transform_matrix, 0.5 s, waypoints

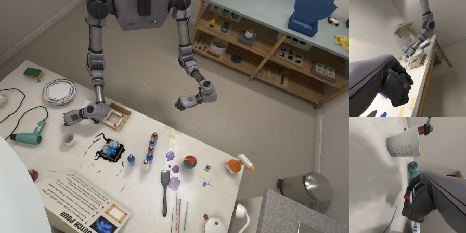R 358 -539 783, -58 -41 -71, 45 -88 14, 1, tips 16 34 108, 22 56 109, 5 44 67, -12 41 60, -27 38 54. L 492 116 888, -6 -42 -91, 13 90 -42, 0, tips 21 -44 80, 20 -47 124, 5 -44 74, -11 -40 66, -27 -38 60. Base. Camera 1013 -234 1914, -39 27 -88, 32 94 14
right matrix: 0.682 0.447 -0.579 0.358 0.235 -0.883 -0.406 -0.539 -0.693 0.141 -0.707 0.783; gripper: 0.001; thumb: 0.016 0.034 0.108; index: 0.022 0.056 0.109; middle: 0.005 0.044 0.067; ring: -0.012 0.041 0.060; little: -0.027 0.038 0.054
left matrix: -0.990 0.127 -0.058 0.492 0.139 0.896 -0.421 0.116 -0.002 -0.425 -0.905 0.888; gripper: 0.000; thumb: 0.021 -0.044 0.080; index: 0.020 -0.047 0.124; middle: 0.005 -0.044 0.074; ring: -0.011 -0.040 0.066; little: -0.027 -0.038 0.060
base: 0.000 0.000 0.000

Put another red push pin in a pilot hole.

right matrix: 0.648 0.576 -0.498 0.379 0.477 -0.817 -0.325 -0.486 -0.594 -0.027 -0.804 0.808; gripper: 0.000; thumb: 0.016 0.039 0.106; index: 0.021 0.051 0.107; middle: 0.005 0.045 0.065; ring: -0.012 0.042 0.058; little: -0.027 0.040 0.053
left index: 0.020 -0.046 0.125
